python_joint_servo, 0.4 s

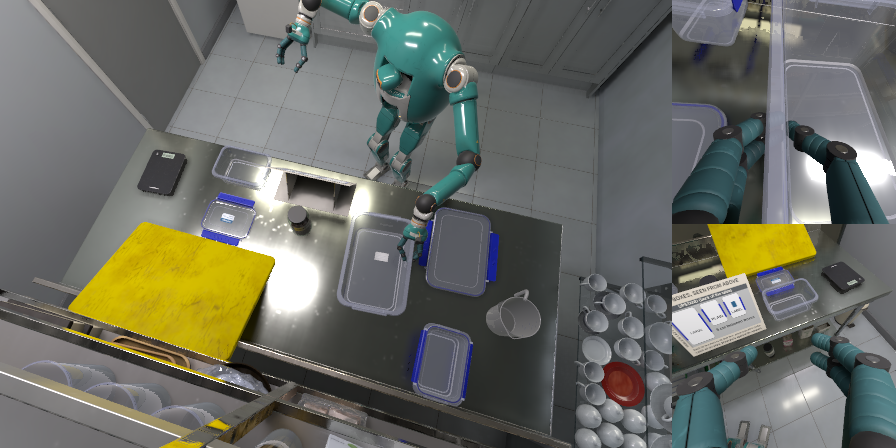R joints 74 90 -26 125 84 -81 138, 469 -273 1221, 73 13 -68, 17 -99 0, 59, tips 0 -39 145, 12 38 147, -12 38 147. L joints 44 55 -8 72 32 -66 127, 645 561 947, 64 32 -70, 51 -86 7, 0, tips 0 8 145, 12 -7 146, -12 -6 147. Torso joints 479. Base. Camera 1049 649 2246, -22 -28 -93, -72 69 -4
right.servo_j([1.297, 1.578, -0.446, 2.188, 1.461, -1.409, 2.415])
right.gripper.move(0.059)
right.move_thumb(0.000, -0.039, 0.145)
right.move_index(0.012, 0.038, 0.147)
right.move_middle(-0.012, 0.038, 0.147)
left.servo_j([0.762, 0.958, -0.139, 1.265, 0.552, -1.158, 2.218])
left.gripper.move(0.000)
left.move_thumb(0.000, 0.008, 0.145)
left.move_index(0.012, -0.007, 0.146)
left.move_middle(-0.012, -0.006, 0.147)
torso.move(0.479)
base.move(0.000, 0.000, 0.000)

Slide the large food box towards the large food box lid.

right.servo_j([1.296, 1.579, -0.446, 2.188, 1.462, -1.408, 2.414])
right.gripper.move(0.060)
right.move_thumb(0.000, -0.038, 0.145)
right.move_middle(-0.012, 0.037, 0.147)
left.servo_j([0.574, 0.987, -0.071, 1.597, 0.505, -1.304, 2.384])
left.move_thumb(0.000, -0.015, 0.132)
left.move_index(0.012, 0.010, 0.137)
left.move_middle(-0.012, 0.013, 0.137)
